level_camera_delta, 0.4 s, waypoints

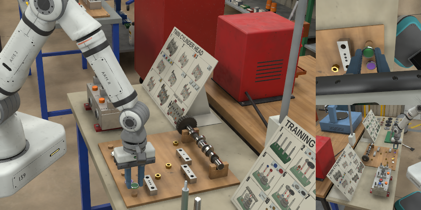R -50 829 1107, 0 100 0, -94 0 -34, 25. Base. Camera 871, 1 46 89, 100 -2 0

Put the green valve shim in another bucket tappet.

R470425638500500500475 B500500500
